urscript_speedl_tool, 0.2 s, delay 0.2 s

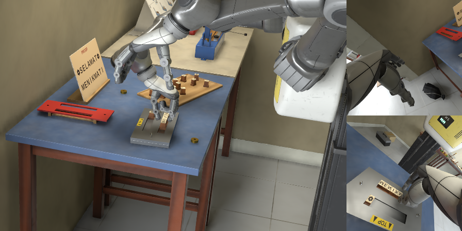R 37 758 1735, 0 100 0, 99 0 -15, 10, tips 15 32 134, 16 70 136, 7 47 76, -11 43 70. L -23 482 1316, 0 100 0, 98 0 -21, 104, tips 9 10 133, 25 -112 135, 6 -113 135, -11 -113 131. Base. Camera 815, 3 40 92, 100 -9 0

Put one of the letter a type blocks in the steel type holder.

speedl(in_tool([0.162, -0.034, -0.020, 0.01, 0.00, -0.32]), a=5) # right
rq_move(230) # right
set_thumb([0.000, 0.000, 0.000]) # right
set_index([0.000, 0.000, 0.000]) # right
set_middle([0.001, -0.001, 0.005]) # right
set_ring([0.000, 0.000, 0.000]) # right
speedl(in_tool([0.000, 0.000, 0.000, 0.00, 0.00, 0.00]), a=5) # left
rq_move(0) # left
set_thumb([0.000, 0.000, 0.000]) # left
set_index([0.000, 0.000, 0.000]) # left
set_middle([0.000, 0.000, 0.000]) # left
set_ring([0.000, 0.000, 0.000]) # left
set_base([0.000, 0.000, 0.00])
